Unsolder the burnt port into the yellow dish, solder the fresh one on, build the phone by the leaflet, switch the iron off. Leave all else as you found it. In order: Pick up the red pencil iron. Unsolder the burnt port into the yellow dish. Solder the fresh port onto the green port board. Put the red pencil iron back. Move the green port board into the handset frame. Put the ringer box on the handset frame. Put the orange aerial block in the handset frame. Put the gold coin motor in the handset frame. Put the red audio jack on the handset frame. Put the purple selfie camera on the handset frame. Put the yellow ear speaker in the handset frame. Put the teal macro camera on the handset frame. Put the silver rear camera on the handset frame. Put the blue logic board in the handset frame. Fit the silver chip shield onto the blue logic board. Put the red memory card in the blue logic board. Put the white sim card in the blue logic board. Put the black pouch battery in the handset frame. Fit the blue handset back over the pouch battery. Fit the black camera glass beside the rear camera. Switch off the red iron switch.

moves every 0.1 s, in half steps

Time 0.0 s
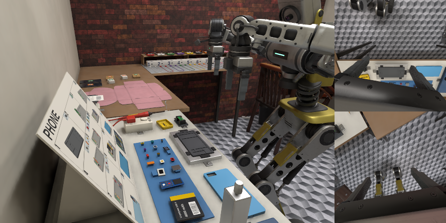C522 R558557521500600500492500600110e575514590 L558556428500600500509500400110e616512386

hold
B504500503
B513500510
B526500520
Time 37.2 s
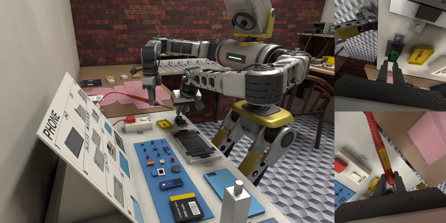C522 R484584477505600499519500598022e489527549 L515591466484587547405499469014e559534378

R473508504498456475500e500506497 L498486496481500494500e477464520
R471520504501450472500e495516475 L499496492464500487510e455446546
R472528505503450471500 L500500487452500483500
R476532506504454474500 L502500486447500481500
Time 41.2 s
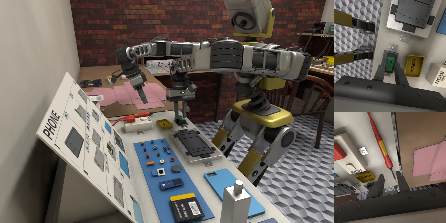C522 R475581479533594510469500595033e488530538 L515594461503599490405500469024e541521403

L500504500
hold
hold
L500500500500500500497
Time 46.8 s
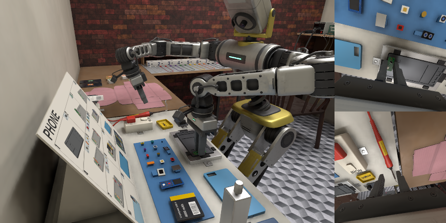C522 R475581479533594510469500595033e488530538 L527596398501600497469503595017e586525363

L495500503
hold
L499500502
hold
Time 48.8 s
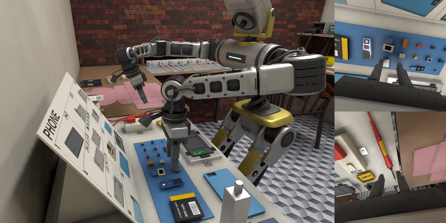C522 R475581479533594510469500595033e488530538 L504593382498600499477501597036e575525368

L447498463e466504518
L467500477500504503500
L483500489
hold
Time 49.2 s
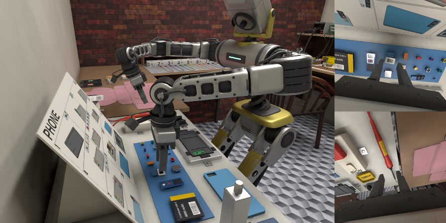C522 R475581479533594510469500595033e488530538 L496592376496600499480500598036e569526371

hold
hold
L500500500
hold
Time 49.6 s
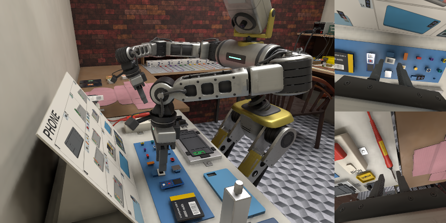C522 R475581479533594510470500595033e488530538 L496592377496600499480500598036e569526371

hold
L500508500
L501516498
L501520498
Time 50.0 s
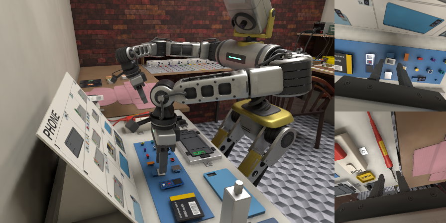C522 R475581479533594510470500595033e488530538 L496594377496600499480500598036e569527370

L498520499
L500516500
L500512500
L500510500
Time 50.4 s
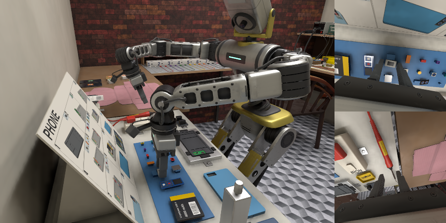C522 R475581479533594510469500595033e488530538 L496598376496600499480500598036e569529371

L500508500
hold
hold
L500500500500500500497
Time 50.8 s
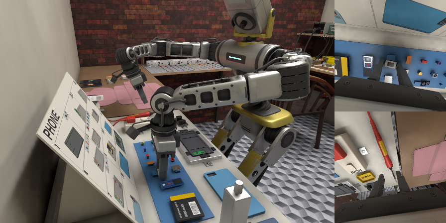C522 R475581479533594510469500595033e488530538 L496599376496600499480500598036e569529371

L500500500500500500496
hold
L499500502500500500497
hold
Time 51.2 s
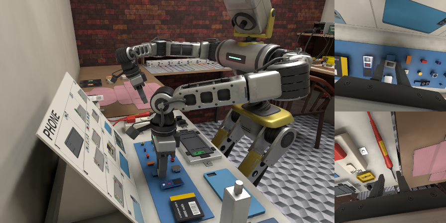C522 R475581479533594510470500595033e488530538 L496599376496600499480500598030e569529371

L500500500500500500497
hold
hold
L500500500500500500496
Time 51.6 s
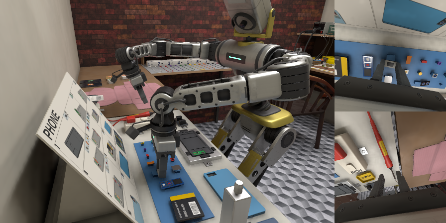C522 R475581479533594510470500595033e488530538 L496599376496600499480500598029e569529371

L500500500500500500509
hold
hold
hold
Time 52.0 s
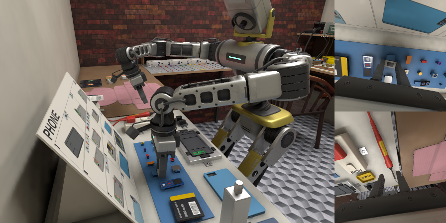C522 R475581479533594510470500595033e488530538 L496599376496600499480500598029e569529371

hold
L500494500
L500488500
L502478501
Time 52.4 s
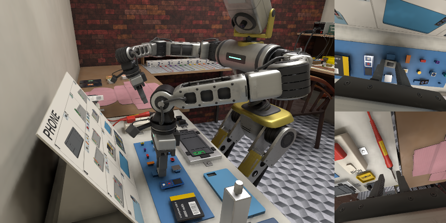C522 R475581479533594510470500595033e488530538 L496597376496600499480500598029e569529370

L506474505
L530476520500498500500
L557484538500494497500
L576490552500494497500e552482476
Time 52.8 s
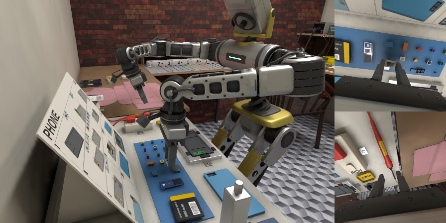C522 R475581479533594510470500595033e488530538 L504592382496600498477501597030e574526368

L587496558500494494500e552482479
L590500561500492494500e551492480
L588502560500492494500e546498484
L583500557500492497500e539496488
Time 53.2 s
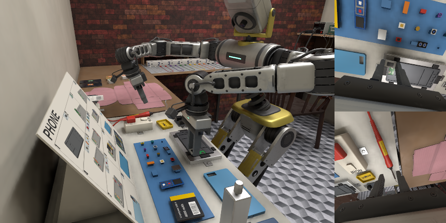C522 R475581479533594510470500595033e488530538 L521592393499600498473502596030e585524363

L572500551500492497500e531498492
L553500537e520500496
L533500523501498496500e510496498
L515500510e504498498
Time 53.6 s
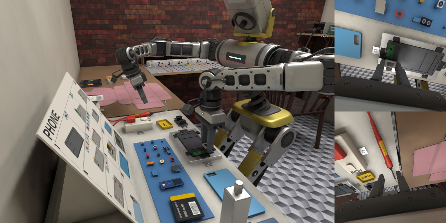C522 R475581479533594510470500595033e488530538 L533592402500600497470503595029e590523362

hold
hold
L500500500
hold
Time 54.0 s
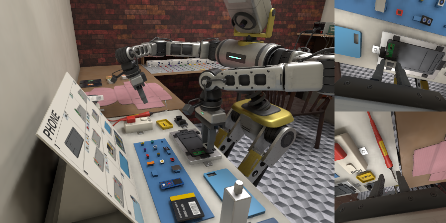C522 R475581479533594510469500595033e488530538 L533592402501600498469503595029e590523362

hold
hold
hold
L500508500
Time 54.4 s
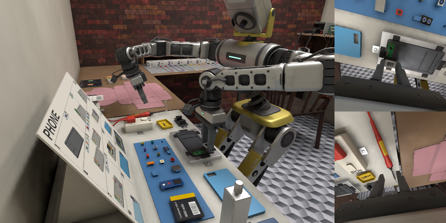C522 R475581479533594510470500595033e488530538 L533592402501600498469503595029e590523362

L500514500
L500514500
L500510500
L500508500
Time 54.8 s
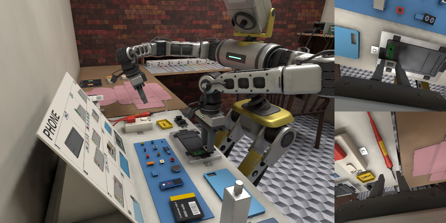C522 R475581479533594510470500595033e488530538 L533595402501600498469503595029e590524362

hold
L499502502
L496500502
L496502502
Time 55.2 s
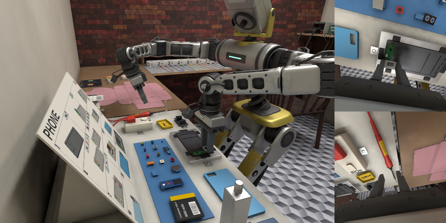C522 R475581479533594510470500595033e488530538 L533595402501600498469503595029e589524362

L495502503
L496502502
hold
hold
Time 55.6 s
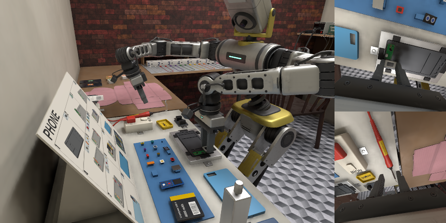C522 R475581479533594510469500595033e488530538 L533595402502600497469503595029e589524362

L497502500502500501510
L497502500502500501505
L499500502
hold
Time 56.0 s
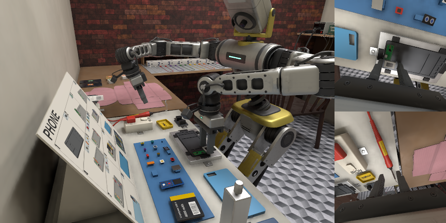C522 R475581479533594510470500595033e488530538 L533596403501600498469502595039e589525362

hold
hold
hold
hold
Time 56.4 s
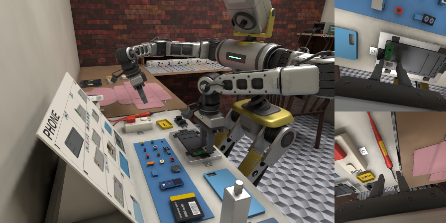C522 R475581479533594510470500595033e488530538 L533595403501600498469502595034e589525362

L501494498
L498490499
L490488497
L478488492499500502497
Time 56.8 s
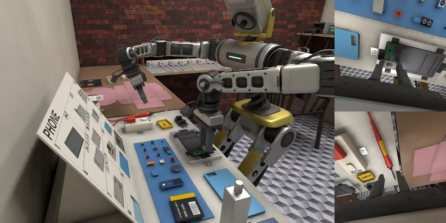C522 R475581479533594510470500595033e488530538 L531593402501600498469502595034e589524362

L453490481499500504500
L428494473499500504497
L411498466500500506500e450496518
L402498464500500506497e444496523
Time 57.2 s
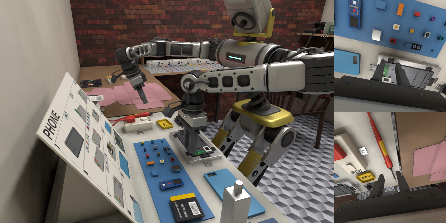C522 R475581479533594510469500595033e488530538 L518592397498600498469502595029e581523365

L399494461500500506500e441502526
L401494462499500507497e441504529
L408496463499500507500
L417496468500500506497
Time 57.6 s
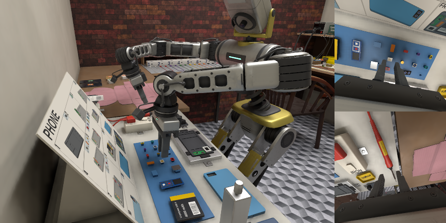C522 R475581479533594510469500595033e488530538 L495591388494600498469500595020e569524371

L439498476499500504500
L462500486
L484500494
hold
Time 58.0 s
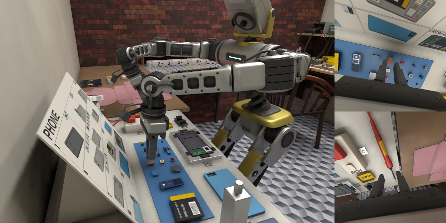C522 R475581479533594510469500595033e488530538 L488591385493600498469500595020e562526375

hold
hold
hold
hold
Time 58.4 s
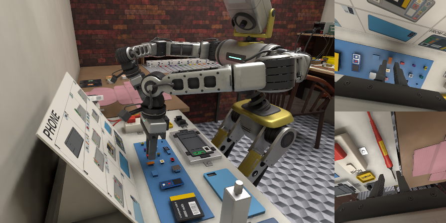C522 R475581479533594510470500595033e488530538 L488591385493600497469500595020e563526375

L498508499502500501497
L498516499500500503496
L501520498
L502520501
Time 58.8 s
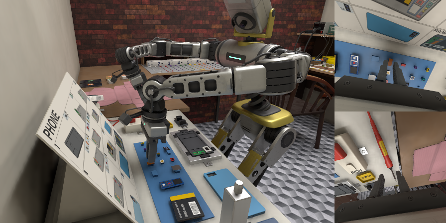C522 R475581479533594510469500595033e488530538 L488594385491600497469500595016e563527375

L500518500
L500514500
L500510500
L500506500500500500503
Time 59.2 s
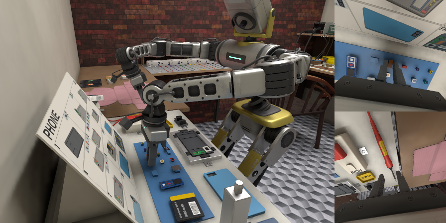C522 R475581479533594510469500595033e488530538 L488597385491600498469500595016e563529375

L500504500
hold
L500500500500500500497
hold
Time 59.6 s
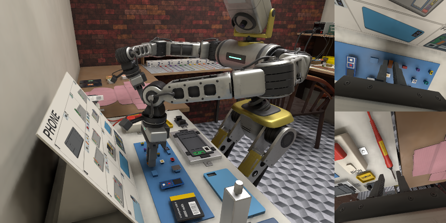C522 R475581479533594510470500595033e488530538 L488597385491600497469500595016e563529375

L500500500500500500497
hold
L500500500500500500497
hold
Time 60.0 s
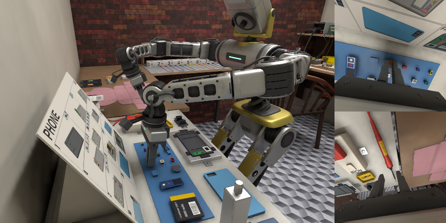C522 R475581479533594510470500595033e488530538 L488597385491600497469500595011e563529375

L500500500500500500497
hold
hold
hold
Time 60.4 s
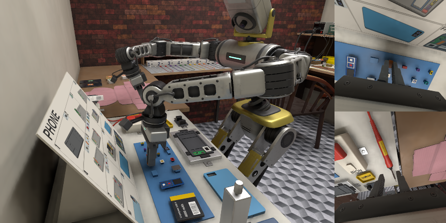C522 R475581479533594510470500595033e488530538 L488597385491600497469500595010e563529375

L500494500
L500488500
L503482503
L512480505e511484493
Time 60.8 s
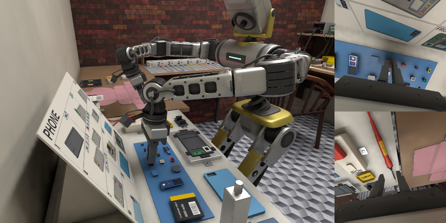C522 R475581479533594510470500595033e488530538 L488595385491600497469500595010e563528374

L535482514500500497500e523478485
L560490528500500494500e538480477
L579496536500500494500
L588500538498500493500
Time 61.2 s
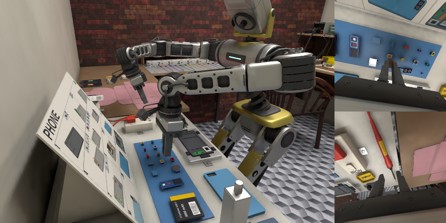C522 R475581479533594510469500595033e488530538 L500593391494600497469501595010e570524370

L592498540498500493500
L592500540498500493500e547490479
L587500537498500493500e540490484
L575500532498500493500e530492489
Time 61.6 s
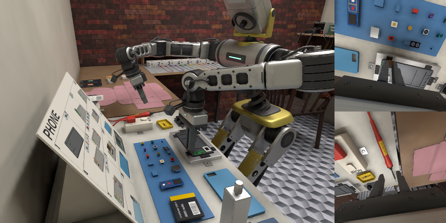C522 R475581479533594510470500595033e488530538 L519592399498600495469504595010e581523365

L553500524
L532500514
L516500506
hold
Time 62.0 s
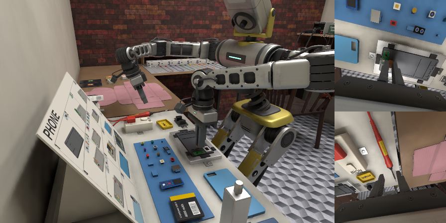C522 R475581479533594510470500595033e488530538 L527592402500600495469505595010e584522364

hold
L497500500500500497500
hold
L500500500500500500500
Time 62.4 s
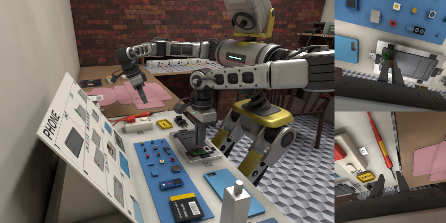C522 R475581479533594510469500595033e488530538 L527592403501600494469506595010e584522364

hold
hold
hold
hold
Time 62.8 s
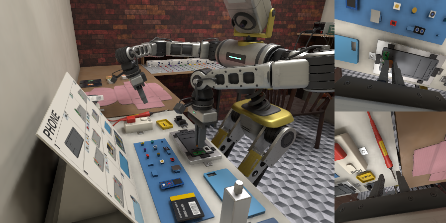C522 R475581479533594510470500595033e488530538 L527592402500600495469505595010e584522364

hold
L500508500
L499514502498500499500
L499514502
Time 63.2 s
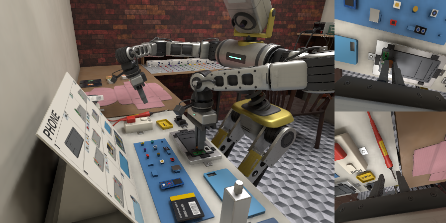C522 R475581479533594510470500595033e488530538 L527594403501600494469506595010e583523364

L500510500
L500508500
L500506500
L499502502
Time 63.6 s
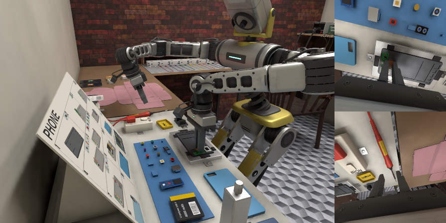C522 R475581479533594510470500595033e488530538 L527596403501600494469506595010e583523364

L499500502
L496500502
L495500503
L496500502
